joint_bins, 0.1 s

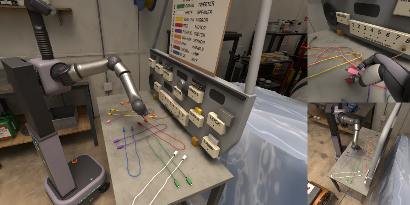R joints 113 36 -58 86 -87 85 96, 342 -480 107, 9 65 -75, 94 -31 -16, 3, tips 13 28 104, 13 50 105, 6 38 53, -8 36 47. Torso joints 810. Base. Camera -294 -1093 673, 69 54 -48, 63 -77 3

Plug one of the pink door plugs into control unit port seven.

130 126 127 132 135 122 135 0 128 128 128 128 128 128 128 128 128 128 128 128 128 128 128 128
